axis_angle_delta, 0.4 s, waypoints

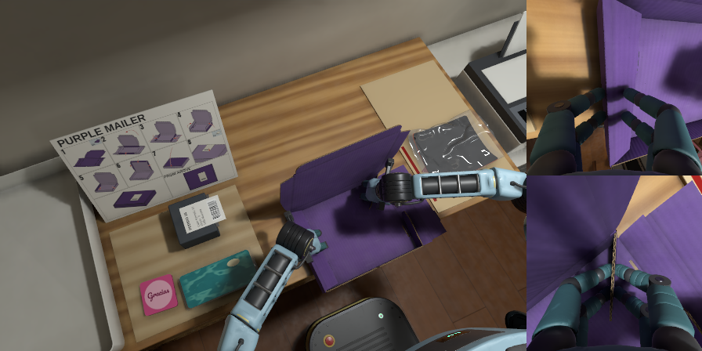R 513 -110 23, 23 -15 -96, -59 -80 -1, 0, tips 19 -6 128, 19 6 127, -19 4 130, -19 -8 130. L 441 148 42, 0 -26 -97, 0 -97 26, 23, tips 19 20 129, 19 -19 130, -19 -19 130, -19 18 128. Base. Camera 321 330 1030, 35 -14 -93, -39 -92 0

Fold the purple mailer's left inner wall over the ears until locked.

right position: 0.0 -0.1 -1.4; rotation: 0.27 0.94 0.22 2.7; thumb: 0.0 2.5 -1.7; index: 0.0 -3.7 -3.0; middle: 0.0 -3.8 -3.4; ring: 0.0 4.0 -3.4
left position: 0.2 -0.2 -1.1; rotation: 1.00 0.00 0.00 10.1; gripper: 2.3; thumb: 0.0 0.0 0.0; index: 0.0 -0.1 0.0; middle: 0.0 0.0 0.0; ring: 0.0 0.1 0.1
base: 0.0 0.0 0.0
